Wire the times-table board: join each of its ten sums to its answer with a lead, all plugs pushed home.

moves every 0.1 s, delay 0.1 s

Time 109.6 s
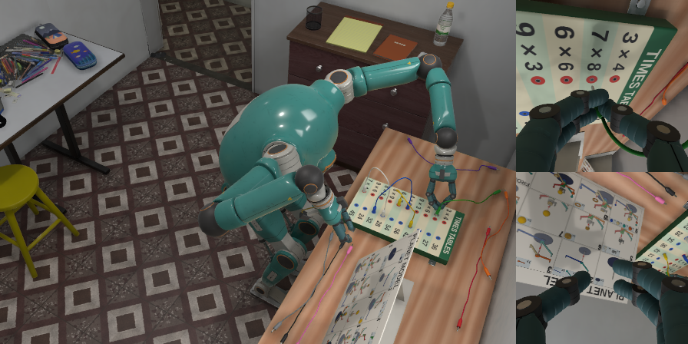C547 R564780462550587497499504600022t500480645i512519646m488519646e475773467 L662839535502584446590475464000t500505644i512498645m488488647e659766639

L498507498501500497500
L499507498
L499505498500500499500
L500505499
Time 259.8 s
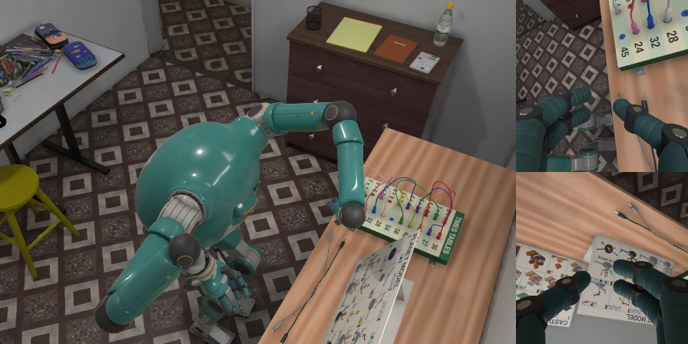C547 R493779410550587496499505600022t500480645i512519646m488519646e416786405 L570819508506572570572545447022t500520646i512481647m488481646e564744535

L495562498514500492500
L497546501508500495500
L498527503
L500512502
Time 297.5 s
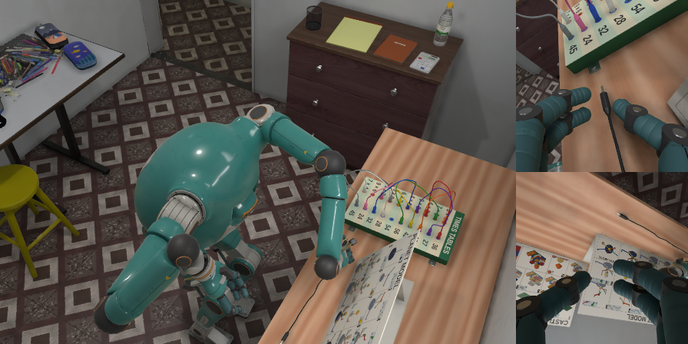C547 R493779409550587496499505600022t500480645i512519646m488519646e416786405 L576848501538554575560546435020t500519645i512482646m488482646e558770517

L504511508500501500500t500493498i500506499m500505499
L503511506t500501501i500500501m500500501
L502511504t500499500i500501500m500501500
L501510502t500501502i500500501m500500501
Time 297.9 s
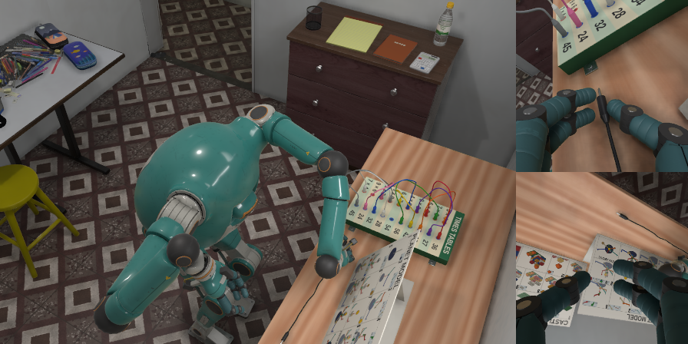C547 R493779409550587496499505600022t500480645i512519646m488519646e416786405 L578853505539554574560546435012t500514644i512486646m488486646e560772518

L500509501t500498501i500503501m500503501
L500507500t500498501
L499508501t500498501i500504500m500504500
L499508501t500499502i500505500m500500499
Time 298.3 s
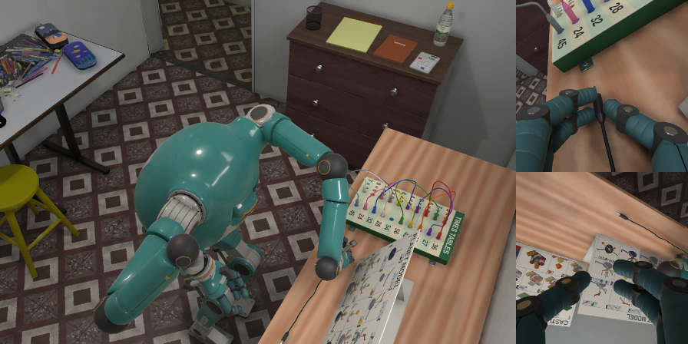C547 R493779409550587496499505600022t500480645i512519646m488519646e416786405 L578855505540554574560546434005t500509643i512488647m488486647e560774518

Lt500502502i500505500m500500499
Lt500506502i500505500
L499506502t500504502i500501499
Lt500498500i500504498m500508498
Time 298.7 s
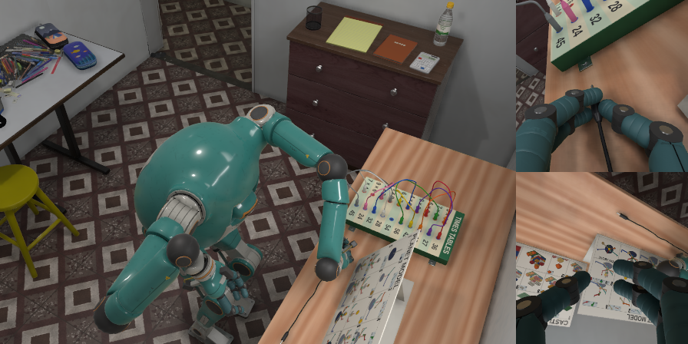C547 R493779409550587496499505600022t500480645i512519646m488519646e416786405 L578856505540554574560546435000t500505643i512493647m488483647e560775518

Lt500492497i500508496m500512496
Lt500490495i500511495m500516494
hold
Lt500492496
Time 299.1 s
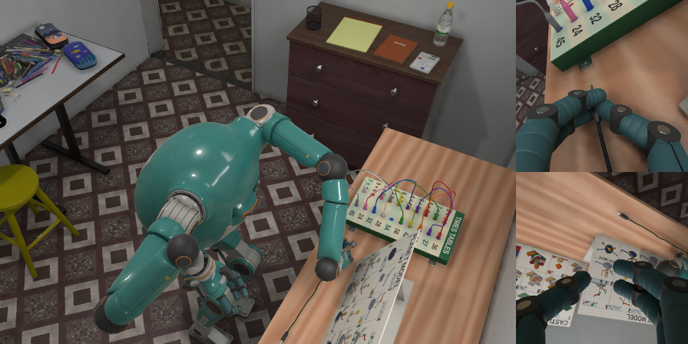C547 R493779409550587496499505600022t500480645i512519646m488519646e416786405 L578856505540554574560546435000t500503642i512496645m488484647e560775518

L499505501
L499505501500500500500
hold
L502496502500502503500t500487493i500512494m500520492
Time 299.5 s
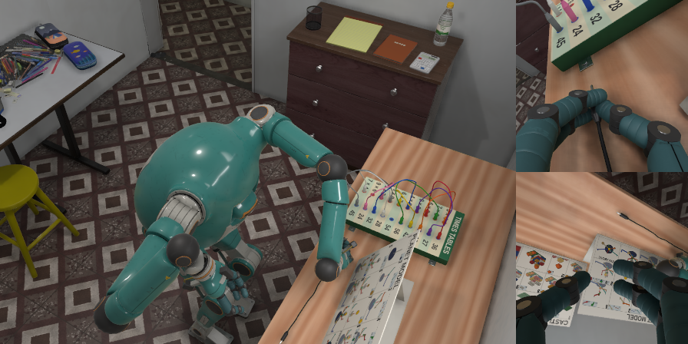C547 R493779409550587496499505600022t500480645i512519646m488519646e416786405 L578856505540553575560547435000t500503642i512497645m488484646e560775517

L507481503501506508500t500486492i500513493m500521491
L514461505504510514500t500485492
L518446508506514520500t500490495i500508496m500515494
L520441509508518525500t500496499i500503499m500510497
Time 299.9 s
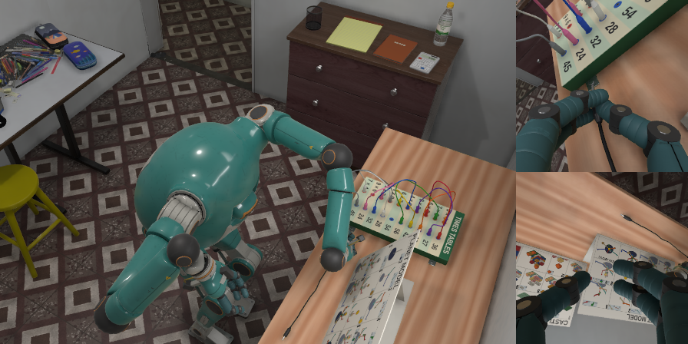C547 R493779409550587496499505600022t500480645i512519646m488519646e416786405 L582844506539556573544558431000t500503642i512498644m488486646e563768522

L519443508509522528500i500503498m500511496e510460531
L518449507509524530500t500493496i500505497m500513495e507466529
L516452507510526531500t500489494i500508496m500514494
L515455507510527531500t500487493i500509495m500516493e505477527
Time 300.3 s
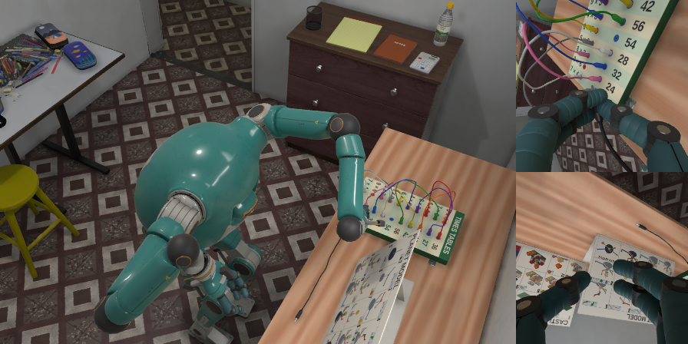C547 R493779409550587496499505600022t500480645i512519646m488519646e416786405 L591820510537563568491575435000t500504643i512497645m488485647e568750535

L516457507510528531500t500486492i500511494m500518492e499475523
L515459506510529531500t500484491i500512493m500520491e498479520
L515461503509530530500
L518474494509530529500i500512493
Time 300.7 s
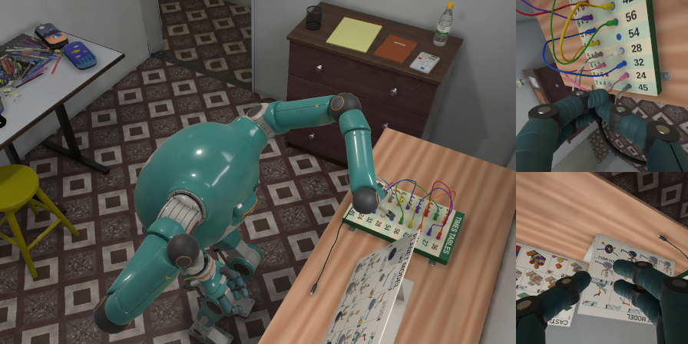C547 R493779409550587496499505600022t500480645i512519646m488519646e416786405 L597801512534570563434565463000t500502642i512498644m488486647e569740546

L522493481508530527500m500521491e500509488
L520516477508531527500i500512494e499514481
L513533483508532527500t500487493i500510495m500519492
L508545493507533526500t500485491i500512494m500521491
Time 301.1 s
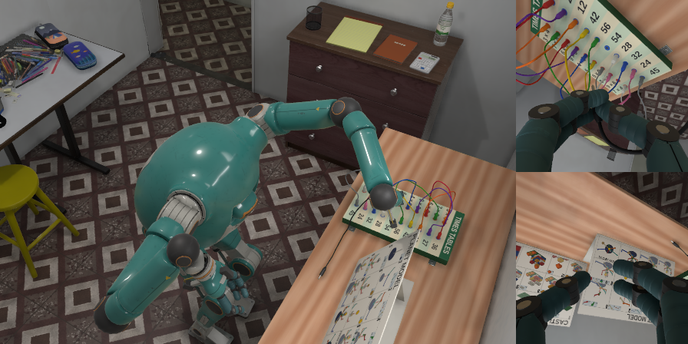C547 R493779409550587496499505600022t500480645i512519646m488519646e416786405 L605802505531576557406533507000t500502642i512498644m488486647e570742544

L505550499506534526500t500490495i500508496m500516493
L507548509506533524500t500496499i500503499m500511496
L512546521505531522500t500497499
L518541536503524517500t500496498m500510496e519511534
